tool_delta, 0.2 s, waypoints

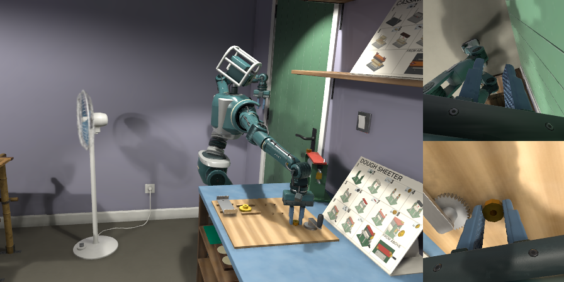R 354 600 1237, 1 100 0, -100 1 3, 25. L 364 312 2432, -1 100 0, 94 1 -34, 27. Base. Camera 630, 1 23 97, 100 -4 0

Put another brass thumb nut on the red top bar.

R496497470500500498487 L500499500 B500500500
